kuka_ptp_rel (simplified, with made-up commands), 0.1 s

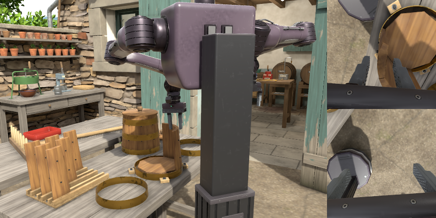R joints 116 82 -129 101 -76 1 -69, 404 -457 322, 0 1 -100, -5 -100 -1, 110. L joints 80 11 -104 91 -73 -4 129, 386 -22 243, -10 -4 -99, 65 75 -9, 40. Torso joints 920. Base. Camera -846 451 594, 93 -31 -19, -32 -95 -1

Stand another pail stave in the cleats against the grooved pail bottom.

R: PTP_REL {A1 0.46, A2 0.12, A3 0.25, A4 0.13, A5 -0.70, A6 0.11, A7 0.02}
L: PTP_REL {A1 3.41, A2 0.15, A3 -1.08, A4 1.69, A5 0.49, A6 2.63, A7 0.82}
SET_torso({t1 -3.7})
